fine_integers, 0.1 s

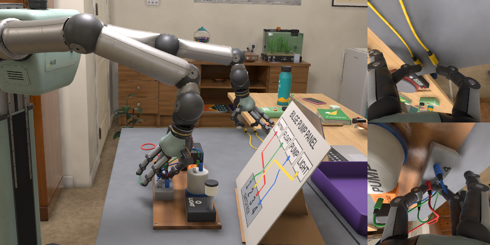R 596 -213 62, -30 19 -94, -71 -70 9, 5, tips 0 -12 143, 23 78 145, 0 11 146, -23 78 145. L 729 483 25, 19 22 -96, -97 21 -14, 26, tips 0 23 129, 23 -96 135, 0 -21 131, -23 -101 131. Base. Camera 953 -1317 551, -26 92 -28, 96 28 3
59564,-21273,6156,-27921,11931,5496,524,0,-1154,14283,2303,7808,14519,0,1140,14646,-2303,7779,14475,72936,48327,2454,-18139,22043,689,2629,0,2295,12916,2303,-9566,13512,0,-2103,13089,-2303,-10076,13089,0,0,0

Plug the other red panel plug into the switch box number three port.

59544,-21325,6060,-27907,11925,5486,0,0,1615,12675,2303,7802,14524,0,-3383,11266,-2303,7787,14468,72975,48333,2400,-18642,21632,736,2664,0,2285,12921,2303,-9962,13154,0,-2114,13033,-2303,-10312,12858,8,-1,-1
